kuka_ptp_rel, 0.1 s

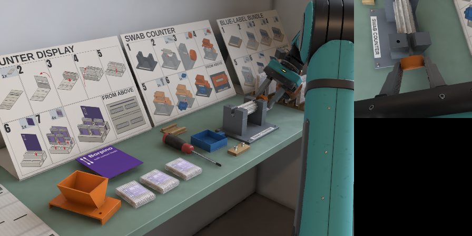R joints 52 27 81 32 96 20, 622 -532 70, 20 62 -76, 93 12 34, 40. Camera -125 416 500, 72 -58 -39, -62 -78 0

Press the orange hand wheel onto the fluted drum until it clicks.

PTP_REL {A1 -0.03, A2 -0.03, A3 0.10, A4 0.01, A5 -0.08, A6 -0.02}
GRIP(1.2)
